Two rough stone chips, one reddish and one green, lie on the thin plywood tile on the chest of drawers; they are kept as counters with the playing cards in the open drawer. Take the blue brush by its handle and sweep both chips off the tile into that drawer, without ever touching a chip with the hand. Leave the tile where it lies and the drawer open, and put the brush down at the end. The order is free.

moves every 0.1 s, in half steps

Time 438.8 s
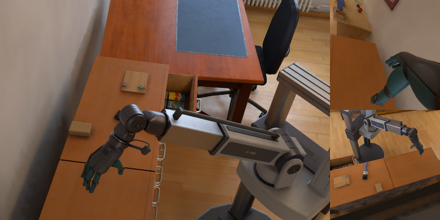C544 R472763440500600500424500436093t515490622i521603619m504605623r487605619l472601598e512724468

R498500500
hold
Ri501500500r500493502l500498501
Ri502500500m501500500r500464501l501481507
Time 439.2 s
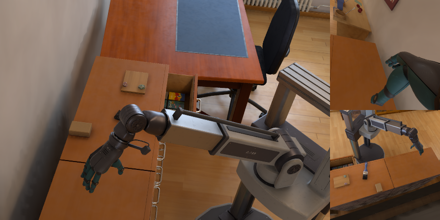C544 R472763440500600500424500436093t515490622i521603619m504605623r487604620l472601599e512724468

Rm502500500r501442485l504457503
Rm502500500r503439464l509440482
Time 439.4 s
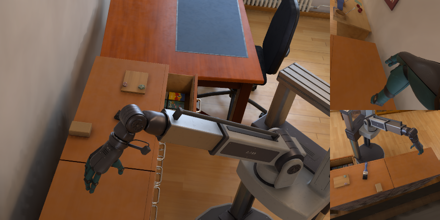C544 R472763440500600500424500436093t515490622i523603619m505605623r487570620l473581605e512724468

Ri501500500r504462462l509452467
Rr503484472
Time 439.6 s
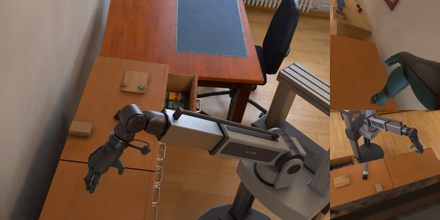C544 R472763440500600500424500436093t515490622i523603619m506605623r490535592l479540588e512724468

Rr501497491l502495487
Rr500499497l502499498
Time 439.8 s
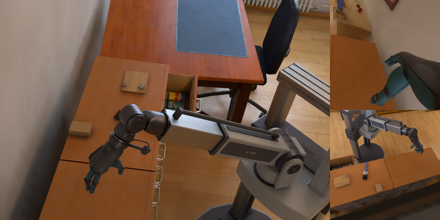C544 R472763440500600500424500436093t515490622i524603619m506605623r491532581l481534574e512724468

R500502498r500499498l501499498
Rr500499496e502500498
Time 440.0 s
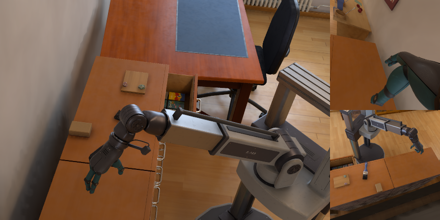C544 R472763440500600500424500435093t515490622i524603619m506605623r491532581l481533574e512724468

R498502500e500500500
Rr500500498l501500498e500498500
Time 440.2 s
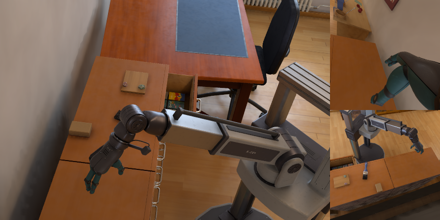C544 R472764440500600500424500436093t515490622i524603619m506605623r491531579l481533572e512724468

Rl501500499e502496500
Re502494500
